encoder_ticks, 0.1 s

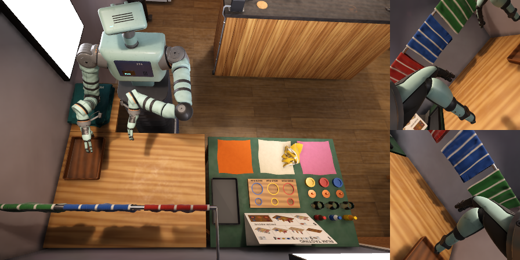R joints 13 15 -1 133 47 -114 44, 434 -236 363, 25 -6 -97, 96 12 24, 81, tips 13 -11 103, 18 89 104, 3 90 105. L joints 84 28 -87 128 76 -123 154, 358 -17 361, 20 -1 -98, -97 10 -20, 81, tips 13 10 103, 18 -90 104, 4 -90 105. Torso joints 455. Base. Camera 794 282 1495, -37 4 -93, 0 100 4
2200,2222,2033,3557,2587,753,2545,81,13,-11,103,18,89,104,3,90,105,3000,2364,1058,3500,2912,648,3803,81,13,10,103,18,-90,104,4,-90,105,455,0,0,2048

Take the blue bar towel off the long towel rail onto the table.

2203,2227,2038,3544,2588,765,2538,81,13,-11,103,18,90,104,3,90,105,2997,2360,1061,3486,2906,660,3787,81,13,10,103,18,-90,104,3,-90,105,455,9,-9,2048
